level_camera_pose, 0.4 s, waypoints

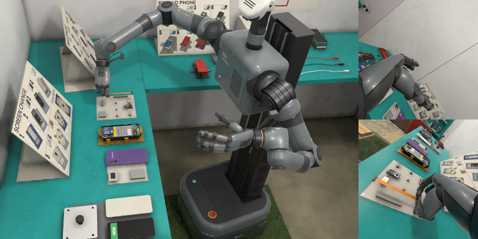R -263 1122 1359, 0 100 4, 3 4 -100, 0, tips 17 35 108, 25 56 109, 6 44 67, -13 41 59. L 155 783 826, -86 -10 50, 50 1 87, 96, tips 17 13 122, 29 -106 124, 6 -107 125, -18 -107 121. Base. Camera 1164, 5 68 73, 100 -7 0
R434781590500600504503504400000t500500500i500500500m500500500r500500500 L539696456414490550550501587096t500500500i500500500m500500500r500500500 B500500500

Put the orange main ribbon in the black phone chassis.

R442775554500600504503504400000t501505498i500497498
